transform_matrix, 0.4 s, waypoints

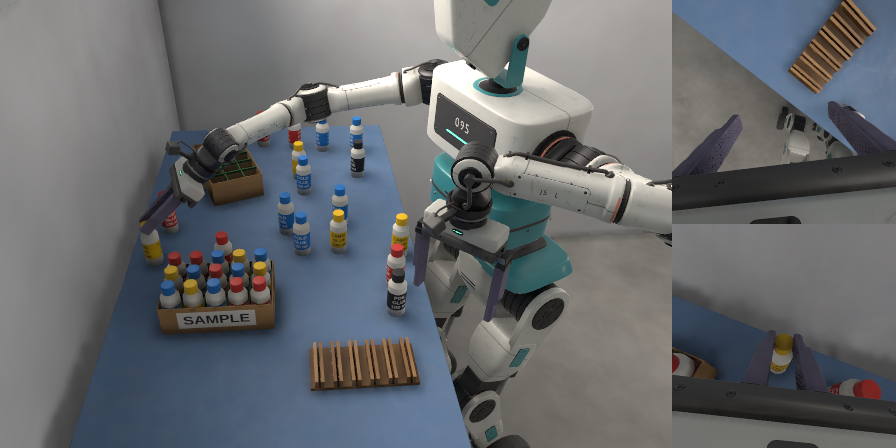R 788 -290 112, 74 -9 -67, -12 -99 0, 26. L 361 300 214, 0 0 -100, 42 -91 0, 128. Base. Camera 872 880 919, -35 -72 -60, -90 44 0
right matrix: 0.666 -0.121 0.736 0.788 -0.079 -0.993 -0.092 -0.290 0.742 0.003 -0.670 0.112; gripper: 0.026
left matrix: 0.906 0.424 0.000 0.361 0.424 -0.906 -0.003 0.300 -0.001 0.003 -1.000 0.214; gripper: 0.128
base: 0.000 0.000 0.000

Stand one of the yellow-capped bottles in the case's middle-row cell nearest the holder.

right matrix: 0.658 -0.179 0.731 0.769 -0.121 -0.984 -0.132 -0.302 0.743 -0.002 -0.669 0.170; gripper: 0.000
